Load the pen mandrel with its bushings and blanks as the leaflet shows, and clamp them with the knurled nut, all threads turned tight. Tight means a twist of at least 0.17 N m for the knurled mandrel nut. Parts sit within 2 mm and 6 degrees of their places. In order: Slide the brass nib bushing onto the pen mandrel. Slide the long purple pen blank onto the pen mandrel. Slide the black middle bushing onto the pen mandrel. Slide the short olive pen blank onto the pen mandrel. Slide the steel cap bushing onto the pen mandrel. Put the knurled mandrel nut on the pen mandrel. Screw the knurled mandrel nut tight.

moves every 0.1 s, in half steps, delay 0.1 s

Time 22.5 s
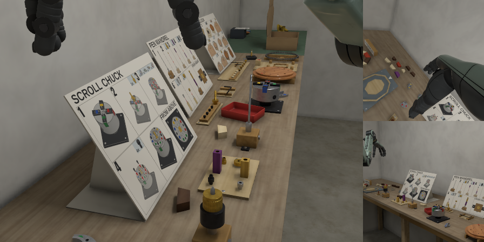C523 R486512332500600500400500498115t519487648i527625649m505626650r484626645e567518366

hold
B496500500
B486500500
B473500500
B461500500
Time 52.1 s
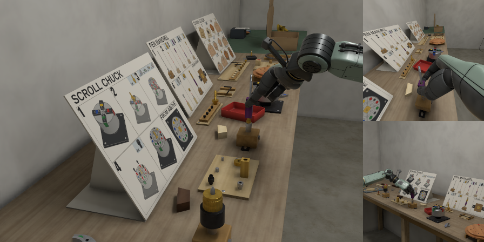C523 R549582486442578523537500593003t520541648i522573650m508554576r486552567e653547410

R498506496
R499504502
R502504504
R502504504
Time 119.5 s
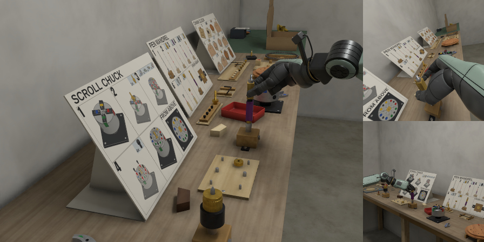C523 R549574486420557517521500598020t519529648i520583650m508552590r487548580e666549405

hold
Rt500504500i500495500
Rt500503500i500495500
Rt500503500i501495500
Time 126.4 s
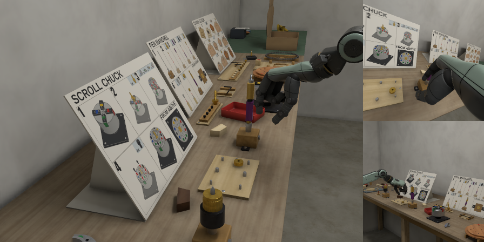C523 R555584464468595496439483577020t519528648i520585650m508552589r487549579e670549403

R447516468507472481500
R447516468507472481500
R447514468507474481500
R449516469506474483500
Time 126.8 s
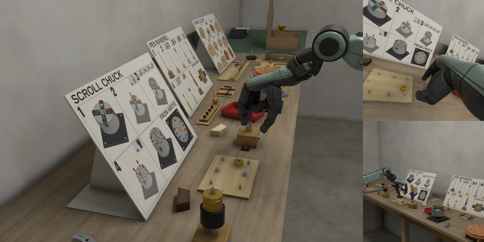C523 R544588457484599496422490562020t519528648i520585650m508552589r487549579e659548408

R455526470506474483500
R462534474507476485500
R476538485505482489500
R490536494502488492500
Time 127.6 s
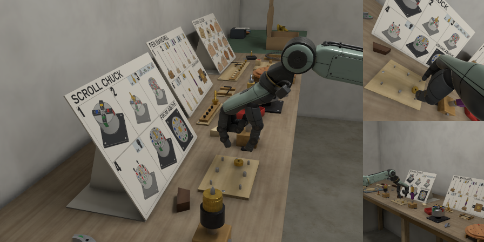C523 R535599450500600500410500543020t519528648i520585650m508552589r487549579e645545412

R502516501
R503534502
R503540502
R502538501
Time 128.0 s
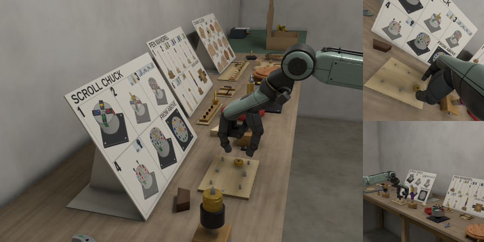C523 R535603451500600500410500543020t519528648i520585650m508552589r487549579e645545412

R500532500
R500524500
R500512500
hold
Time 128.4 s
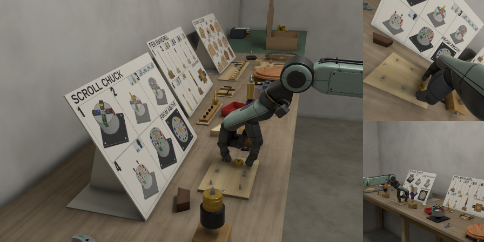C523 R535610451500600500410500543020t519528648i520585650m508552589r487549579e645545412

hold
Rt500502500i500498500
Rt500505500i501494500
hold
Rt500504500i501494500
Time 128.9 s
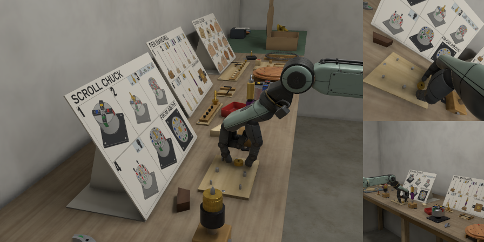C523 R535610451500600500410500543016t519531648i520582650m508552589r487549579e645545412

R500500500t500503500i500494500
Rt500503500i500494500
Rt500503500i501494500
Rt500501500i500499499
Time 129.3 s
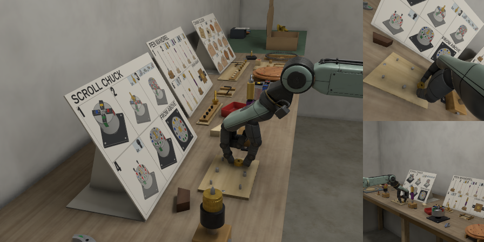C523 R535610451500600500410500543010t520535649i521576651m508552589r487549579e645545412

Rt500504499i501494498
Rt501509498i502490497m500500497r500500497
Rt501512496i502487496m500500496
Rt501512497r500500496
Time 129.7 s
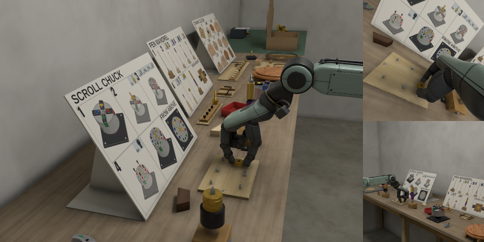C523 R535610451500600500410500543008t520535649i521574650m508552588r487549578e645545412

Rt501512497i501488497m500500496r500500497
Rm500500496r500500497
Rm500500496r500500497
R500496500m500500496r500501497
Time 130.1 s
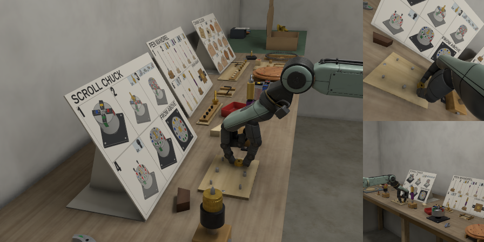C523 R535610451500600500410500543008t520536648i521573650m508552583r487549574e645545412

R499476502
R500452504500496500500i502488496m500500496r500501497
R497432517500484500500
R496424530500474500500m500501497r500501497
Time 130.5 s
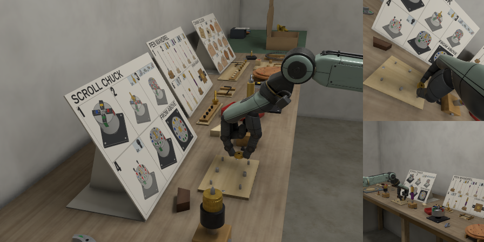C523 R535603451500600500408500540008t520536648i521573650m508552578r487550570e645545412

R492422540500468500500
R493426542498464499500
R494428544498464499500m500501499r500501499
R498430541500464500500
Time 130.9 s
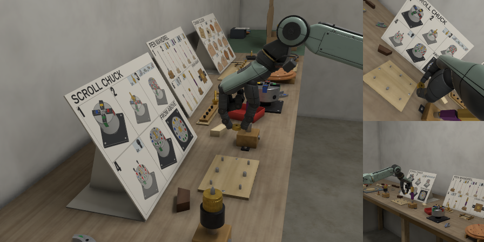C523 R534586460500600500401500516008t520536648i521573650m508553576r487551568e640543418

R502434539500464500500
R506440536499464497500
R511446535499464497500
R512448533498464499500
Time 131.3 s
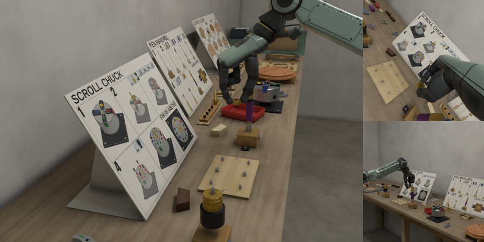C523 R535572468500600501401500488008t520536648i521573650m508554576r487551567e633538428

R515450533498464499500
R518452532498464499500
R521458534498464499500
R525464536499466497500
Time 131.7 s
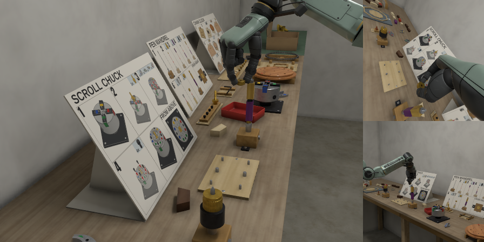C523 R538561475499600500408500461008t520536648i521573650m508554576r487551567e628532438

R530474539499468497500
R532486540498470499500
R527496536500476500500
R523502528500484500500
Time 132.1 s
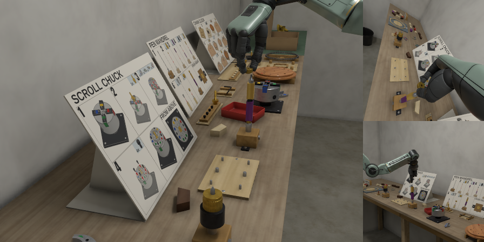C523 R545557484500600500420500441008t520536648i521573650m508554576r487551567e625526447

R513504513499492497500
hold
hold
hold
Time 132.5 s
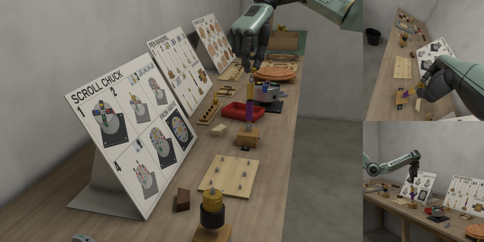C523 R547557486501600500423500436008t520536648i521573650m508554576r487551567e624524451

hold
R499502502
R499506502
R500508500
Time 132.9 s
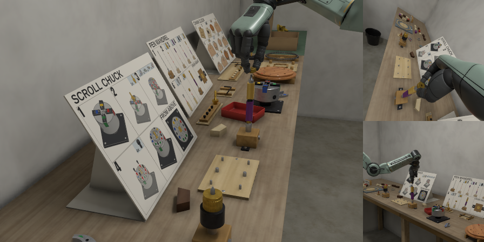C523 R547557487501600500423501436008t520536648i521573650m508554576r487551567e624524451

R501510498
R501510498
R500510500
R500512500
